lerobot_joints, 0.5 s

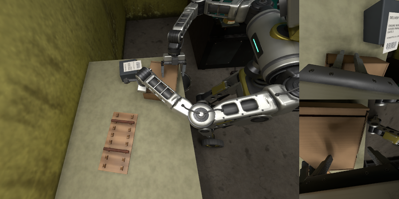R joints 80 35 -88 103 -87 67 147, 423 -33 78, -3 40 -91, -99 -15 -4, 108. L joints 74 17 -76 60 -99 69 37, 597 39 54, 18 -35 -92, -9 -93 34, 30. Torso joints 386. Base. Camera 462 485 723, 11 -47 -88, -99 -10 -7
{"right_j1.pos": 80.4, "right_j2.pos": 35.0, "right_j3.pos": -87.6, "right_j4.pos": 103.0, "right_j5.pos": -87.2, "right_j6.pos": 67.4, "right_j7.pos": 146.6, "right_grip.pos": 98, "left_j1.pos": 74.5, "left_j2.pos": 16.9, "left_j3.pos": -75.5, "left_j4.pos": 60.5, "left_j5.pos": -98.7, "left_j6.pos": 69.4, "left_j7.pos": 36.9, "left_grip.pos": 28, "t1.pos": 385.6, "forward.pos": 0.0, "left.pos": 0.0, "turn_left.pos": 0.0}

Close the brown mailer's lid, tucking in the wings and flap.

{"right_j1.pos": 83.7, "right_j2.pos": 35.1, "right_j3.pos": -85.3, "right_j4.pos": 103.5, "right_j5.pos": -83.9, "right_j6.pos": 71.2, "right_j7.pos": 145.3, "right_grip.pos": 98, "left_j1.pos": 77.9, "left_j2.pos": 18.5, "left_j3.pos": -74.2, "left_j4.pos": 63.0, "left_j5.pos": -97.4, "left_j6.pos": 72.3, "left_j7.pos": 36.9, "left_grip.pos": 28, "t1.pos": 385.5, "forward.pos": -0.2, "left.pos": 0.0, "turn_left.pos": 0.0}
